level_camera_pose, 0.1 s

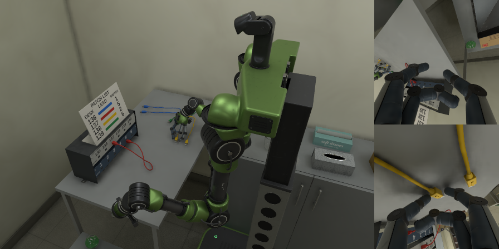R -70 1078 1303, -28 78 -57, 76 -18 -62, 4, tips 0 -20 146, 12 23 147, -12 -21 97. L -257 979 732, -13 79 60, -83 24 -50, 5, tips 0 21 146, 12 -23 146, -12 22 97. Base. Camera 1998, 0 60 80, 100 0 0
R482770576472578443576482438004t500500500i500500500m500500500 L436745433487579560417524450005t500500500i500500500m500500500 B500500500

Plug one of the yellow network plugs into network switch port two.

R482770576472578443576482438000t500512497i500479493 L436745433487579560417524450004m500500501
